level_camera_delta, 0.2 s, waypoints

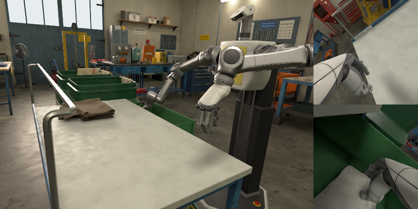R -72 598 1660, 11 98 -17, -53 21 82, 35, tips 14 25 134, 25 77 136, 7 76 135, -11 76 132. L 195 252 673, 21 97 14, 79 -25 55, 30, tips 15 -28 135, 24 -73 135, 7 -73 135, -11 -74 131. Base. Camera 1236, 1 26 96, 100 -4 0

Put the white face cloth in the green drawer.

R496498504506500503499t500500500i500500500m500501500r500500500 L500500500500500500499t500499500i500500500m500501500r500500500 B500500500
